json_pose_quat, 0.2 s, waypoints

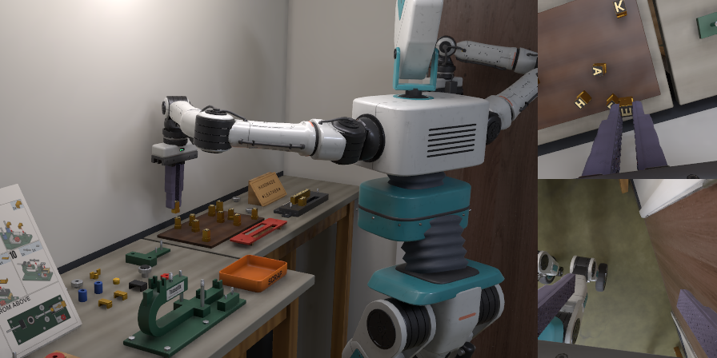R 280 -340 241, 0 0 -100, 0 -100 0, 128. L 461 474 87, 4 2 -100, -32 95 0, 14. Base. Camera -1238 1365 632, 79 -56 -24, -57 -82 2
{"right": {"position": [0.280, -0.340, 0.241], "rotation": [0.000, 1.000, -0.001, 0.000], "gripper": 0.128}, "left": {"position": [0.461, 0.474, 0.087], "rotation": [0.023, -0.163, 0.986, 0.004], "gripper": 0.014}, "base": [0.000, 0.000, 0.000]}

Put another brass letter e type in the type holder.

{"left": {"position": [0.463, 0.418, 0.088], "rotation": [0.018, -0.076, 0.997, 0.002], "gripper": 0.000}}
